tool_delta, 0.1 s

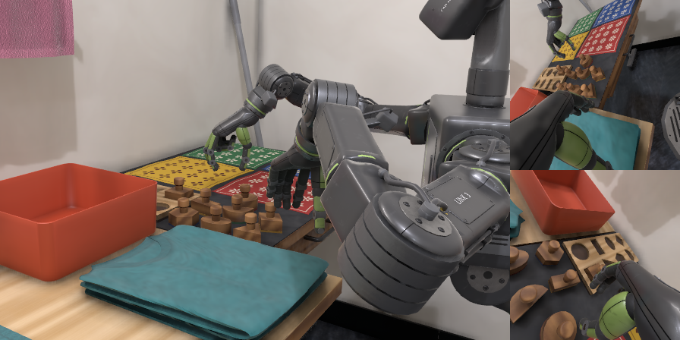R -53 337 1234, -1 100 -2, -100 -1 -1, 47, tips 15 16 124, 23 78 125, 6 78 125, -10 40 66, -22 39 60. L 90 309 843, 0 100 0, 29 0 -96, 96, tips 15 12 123, 21 -106 124, 4 -106 125, -13 -107 122, -28 -104 102. Base. Camera 1201, 1 27 96, 100 -2 0

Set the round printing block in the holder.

R505471512501500497499t500500500i501501500m500500500r500500500l500500500 L500500500500500500500
